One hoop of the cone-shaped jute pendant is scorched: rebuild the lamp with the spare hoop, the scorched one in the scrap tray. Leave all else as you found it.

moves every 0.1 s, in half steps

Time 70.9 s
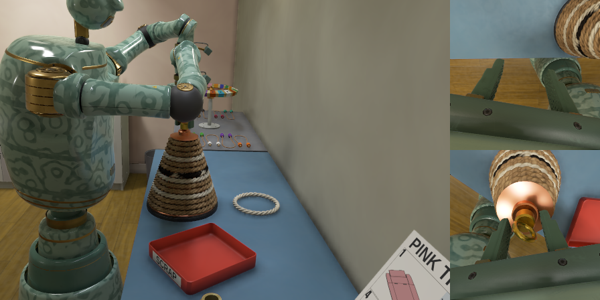C518 R470583551500600501583500444042e476549482 L463563610500600500484500401058e419519666

hold
R500500500
hold
hold
R498500500500480500500
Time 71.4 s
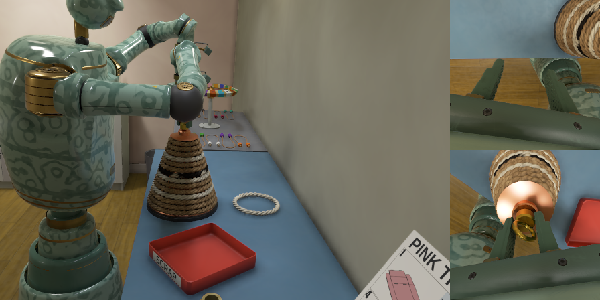C518 R470583551500600501585501447028e476549482 L463563610500600500484500401058e419519666

R498500500500446500500
R498500500498420498500
R498500500498404498500
R498500500498396500500
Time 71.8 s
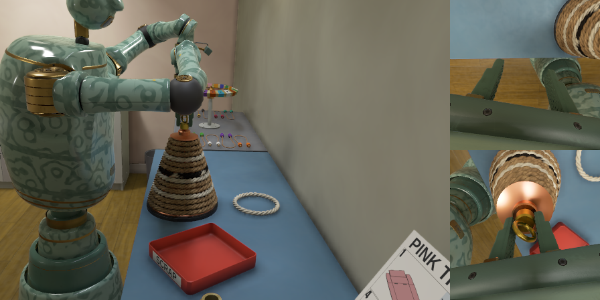C518 R470583551499600501600500508028e476544480 L463563610500600500484500401058e419519666

R498500500498394500500
R498500500500396498500e499480494
R498498500500396498500
R498498500498396498500
